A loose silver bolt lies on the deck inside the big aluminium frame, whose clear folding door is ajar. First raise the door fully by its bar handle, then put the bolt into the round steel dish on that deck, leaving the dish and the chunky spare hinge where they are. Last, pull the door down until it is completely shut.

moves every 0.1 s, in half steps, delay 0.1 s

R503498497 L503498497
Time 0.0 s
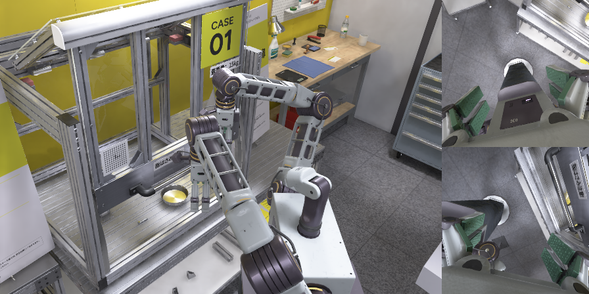C535 R515704551499600500497500600112e600685590 L499705480500600500497500600112e539672391

R503502497 L503502497
R503512497e497514500 L503512497e499516501
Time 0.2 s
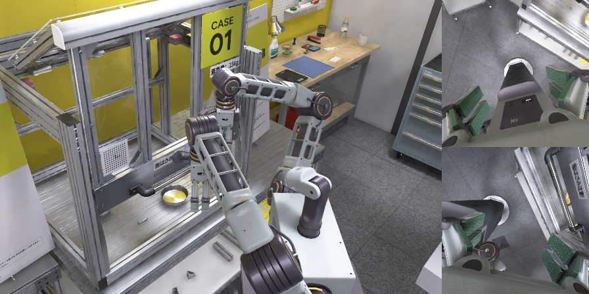C535 R515704551500600500497500600112e600686590 L499705480501600500497500600112e539672391

R503528497e496532498 L503528497e499534501
R503542497e497544500 L504542496e499546501
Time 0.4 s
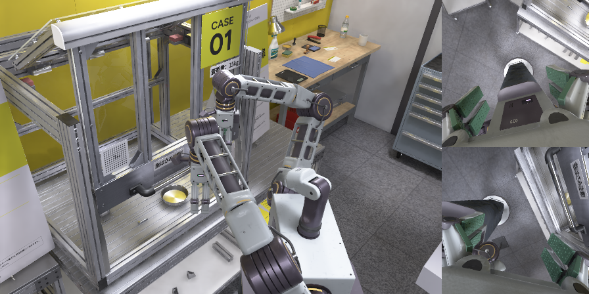C535 R515707551499600500497500600112e600687590 L499708480501600500497500600112e539673391

R503548497e497546503 L503550497e496546498
R503544497e497542503 L503544497e497542500
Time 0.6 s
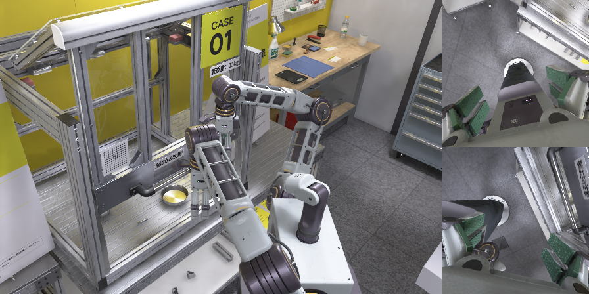C535 R515712551500600500497500600112e600692590 L499713480501600500497501600112e539678390

R503540497e499540501 L503540497e497542500
R504534496e497538500 L503534497e499542501
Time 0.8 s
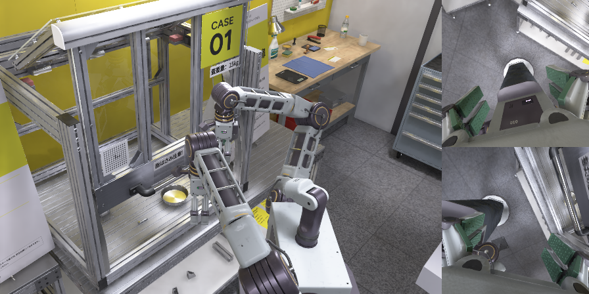C535 R515718551500600500497500600112e600697591 L499719480501600499497501600112e539683390

R504534496e497540500 L503536497e497542503
R503536497e497540500 L503536497e499542501
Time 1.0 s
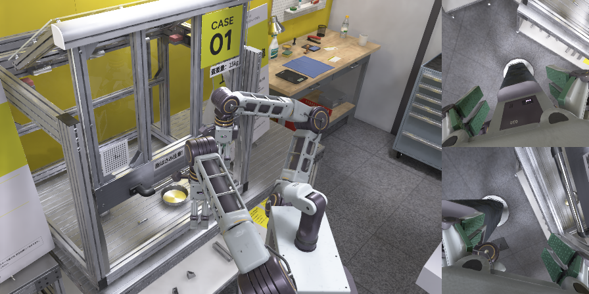C535 R515722551499600500497500600112e600701591 L498723480501600500497500600112e539687390

R503536497e497540500 L503536497e499542501
R503534497e499538499 L503534497e499540501
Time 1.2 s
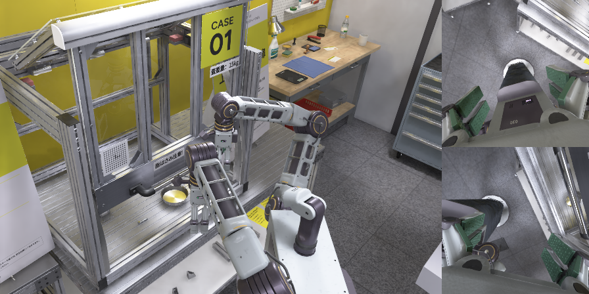C535 R515727551499600500497500600112e600706591 L499727480501600500497500600112e539692390

R503528497e499534496 L503528497e501538504
R503514497e497524494 L503516497e500528506
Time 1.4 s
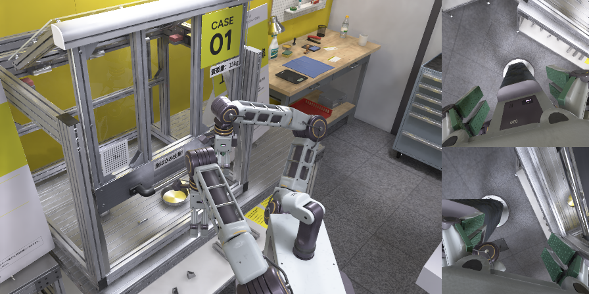C535 R515731551500600500497500600112e600710590 L498731480501600500497500600112e539696390

hold
hold
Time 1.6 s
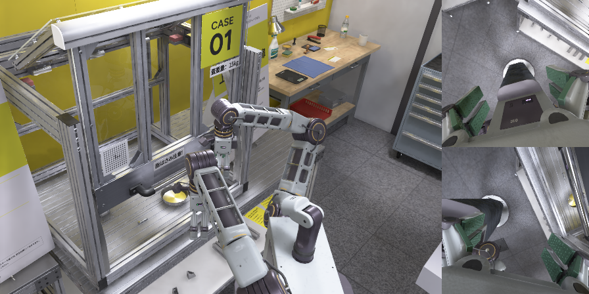C535 R515732551500600500497500600112e600713590 L498733480501600500497500600112e539700391

hold
hold
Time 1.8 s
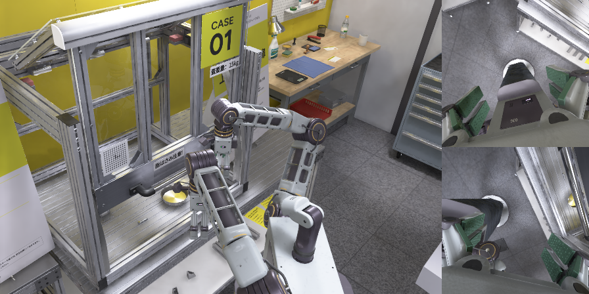C535 R515732551500600500497500600112e600713590 L499733480501600500497500600112e539700391

hold
R501506510497512506462e499520520 L503498497
R501514524497524511500e500542544
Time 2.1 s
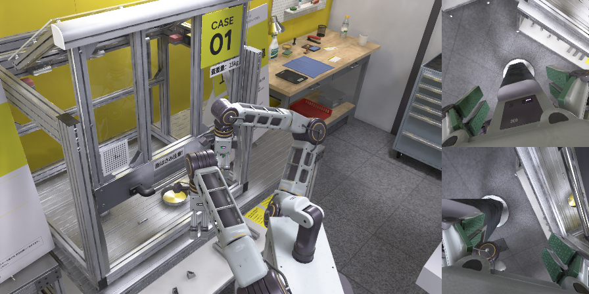C535 R515732551500600500497500600112e600713590 L498733480501600500497500600112e539700391

R500522538494536517500e511556553
R499526548489548521500e533558538
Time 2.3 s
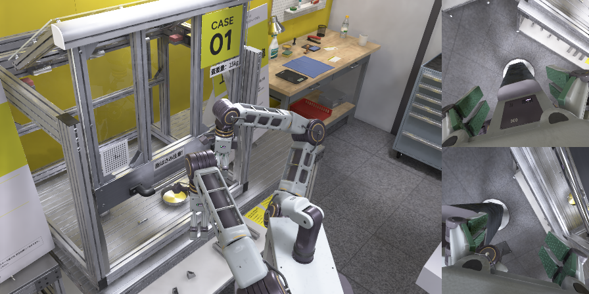C535 R515734554495600499506502600096e600718594 L498733479501600500497500600112e539700391

R500530552489552524500e549556523
R500530552491554522500e547560521
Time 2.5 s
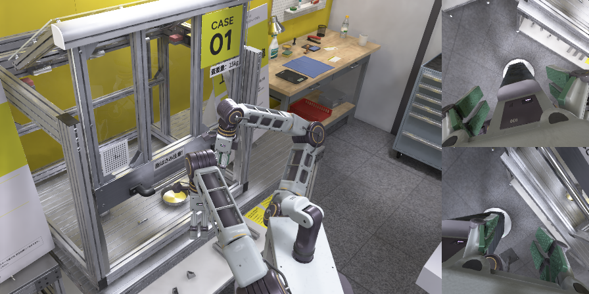C535 R514737560487599496524507597074e604725599 L498733480501600500497500600112e539700391

R498528551491554522500
R497530552492554524500
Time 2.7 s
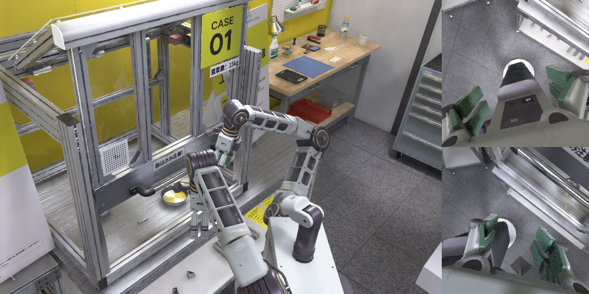C535 R514741566477597495542514590074e609731601 L499733480501600500497500600112e539700391

R497528555492554524500
R500528555491554522500e548552499
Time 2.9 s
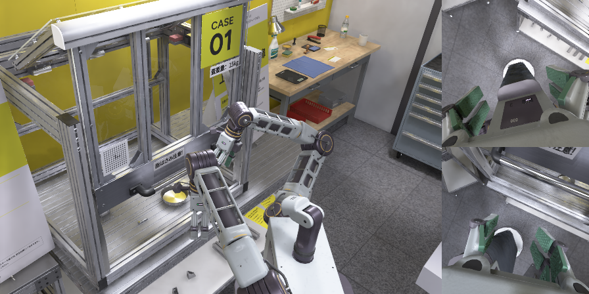C535 R513744572468595497558522579074e616737602 L499733479501600500497500600112e539700391

R500528555489554524500e537562507
R498530557491554525500e526572514
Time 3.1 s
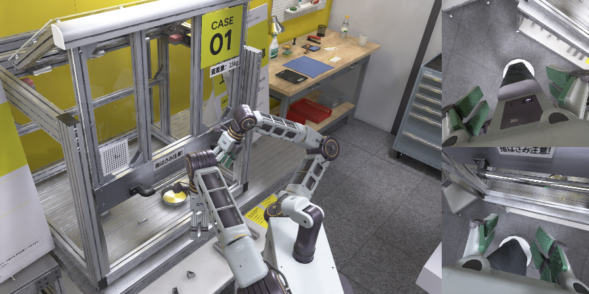C535 R513747577462592500568528568074e621743601 L498733479501600500497500600112e539700391

R498530557492554524500e524566508
R498530557491556522500e521562505
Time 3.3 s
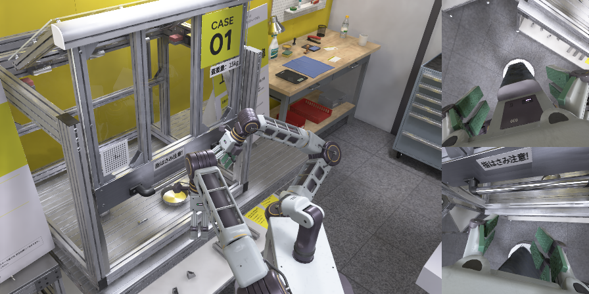C535 R512750583453588504577538552074e625751603 L499733480501600500497500600112e539700391

R500528555491556522500e514562506
R500528555491556522500e517558503
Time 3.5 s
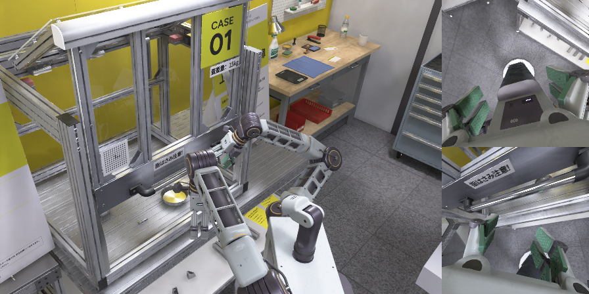C535 R512754590447584511582547533074e627758603 L499733480501600500497500600112e539700391

R501530557491556522500e514548498
R501530557492556524500e513546496
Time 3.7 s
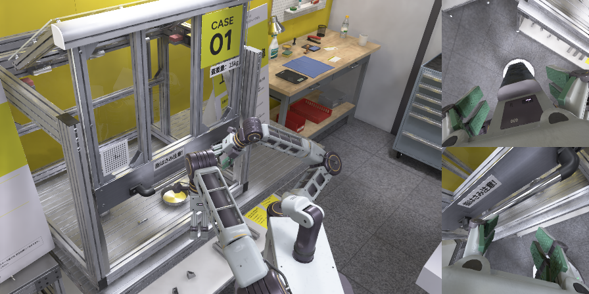C535 R511758596443580519582555514074e629765604 L499733480501600500497500600112e539700390

R501530557492556524500e513534493
R500530558489556524500e504532499
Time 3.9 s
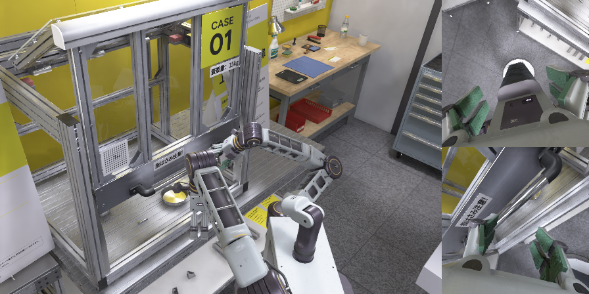C535 R511761603441576528578563494074e630770603 L499733480501600500497500600112e539700391

R494534561491552522500e503514497
R488542560492546518500e503500497
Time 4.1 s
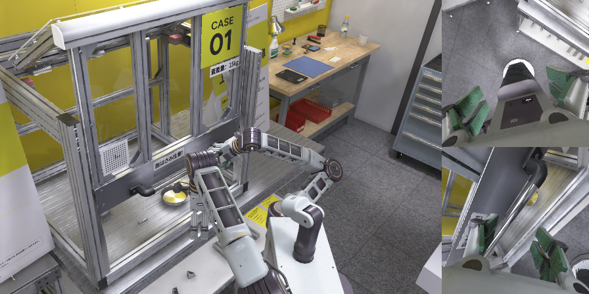C535 R511765609441571538568569476074e631774603 L499733480501600500497500600112e539700391

R483542549495530513500
R479540539500516506500
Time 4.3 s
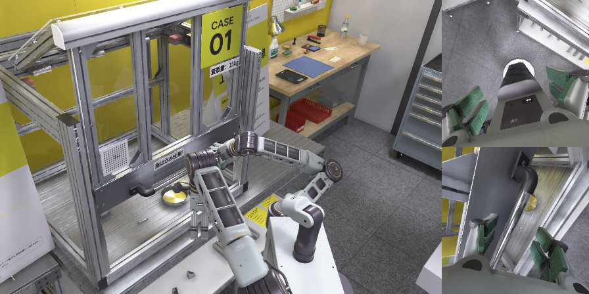C535 R509771618444568547554573459074e631774602 L499733480501600500497500600112e539700391

R478534532
R477532528500502500482
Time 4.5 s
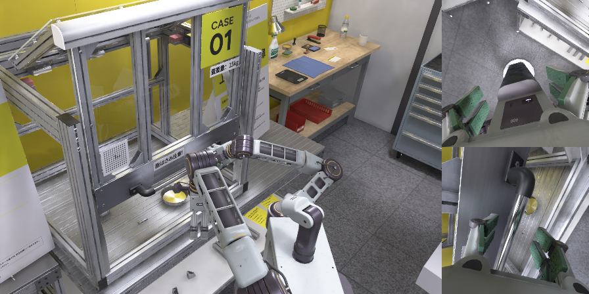C535 R506775622445567550549574455074e631773603 L498733480501600500497500600112e539700391

R479530525
R481526521501500499460
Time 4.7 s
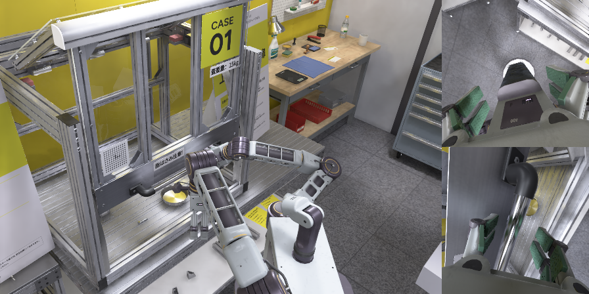C535 R503779626446567551549574454074e629772604 L498733480501600500497500600112e539700391

R491514511501500499460
R500502503500500500460
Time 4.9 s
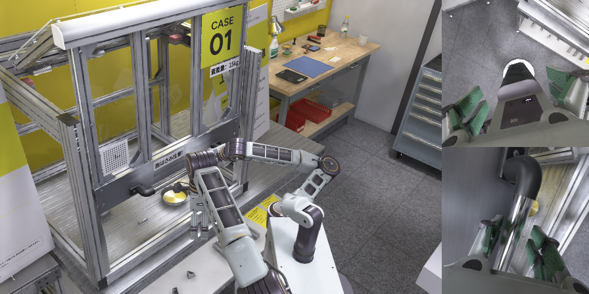C535 R500783628446567551549574454046e628771605 L499733480501600500497500600112e539700391

R507504496499500499470
hold
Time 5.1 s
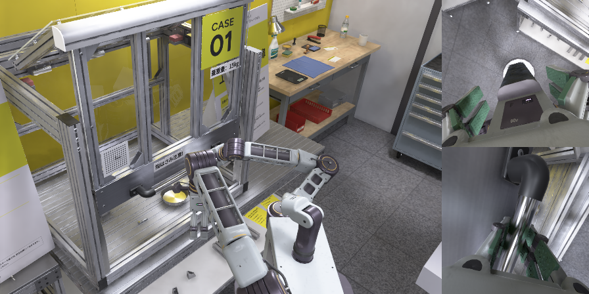C535 R499783629446567551548574454028e628771605 L498733480501600500497500600112e539700391

R506496497501500499500
hold
hold
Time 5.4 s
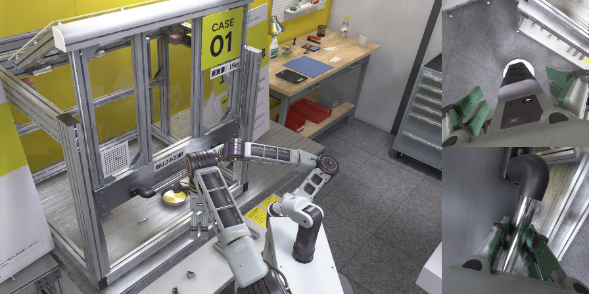C535 R499784629446567551548574454028e628771605 L499733480501600499497501600112e539700391

R501476501503500500500
R496452507504500502500
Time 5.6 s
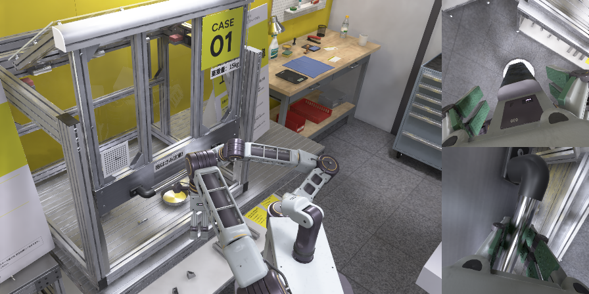C535 R499784629446567551548574454028e628771605 L499733480501600500497501600112e539700390

R490418512507500504500e468496522
R485394517510500507500e462500527
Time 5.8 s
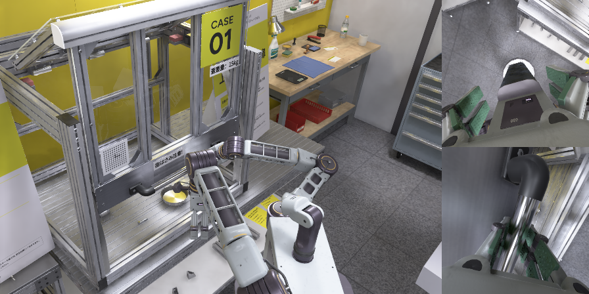C535 R499779629446567551548574454029e627771606 L499733480501600499497501600112e539700390

R482384519512500510500e457494527
R480384519512500510500e454490527
